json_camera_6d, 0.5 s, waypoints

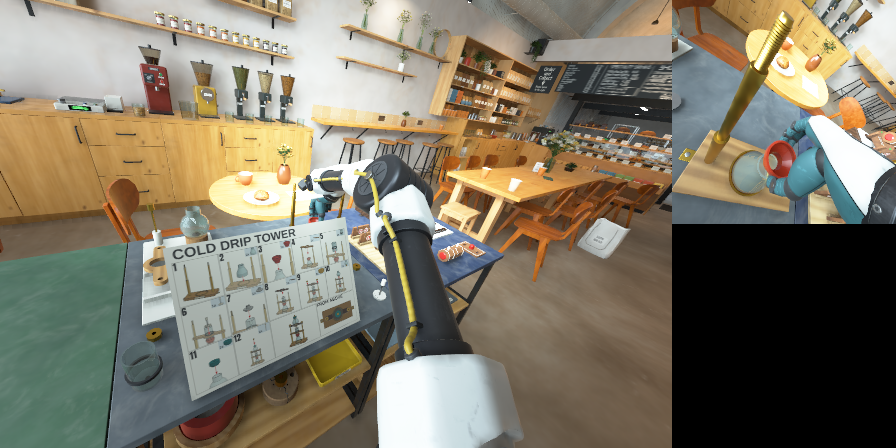R -67 -9 845, -14 87 47, -37 -49 79, 51, tips 16 14 124, 23 80 125, 7 79 125, -10 43 56, -22 42 51. Base. Head -57 23. Camera 1323, 15 -87 -47
{"arm": {"position": [-0.067, -0.009, 0.845], "rotation": [-0.919, 0.060, -0.389, -0.367, -0.491, 0.790], "gripper": 0.051, "thumb": [0.016, 0.014, 0.124], "index": [0.023, 0.080, 0.125], "middle": [0.007, 0.079, 0.125], "ring": [-0.010, 0.043, 0.056], "little": [-0.022, 0.042, 0.051]}, "base": [0.000, 0.000, 0.000], "head": [-1.000, 0.398]}

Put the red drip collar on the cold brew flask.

{"arm": {"position": [-0.069, 0.007, 0.851], "rotation": [-0.921, 0.075, -0.382, -0.370, -0.473, 0.799], "gripper": 0.036, "thumb": [0.016, 0.032, 0.121], "index": [0.022, 0.069, 0.123], "middle": [0.007, 0.072, 0.124], "ring": [-0.010, 0.043, 0.056], "little": [-0.022, 0.042, 0.051]}, "base": [0.000, 0.000, -0.001], "head": [-0.998, 0.399]}
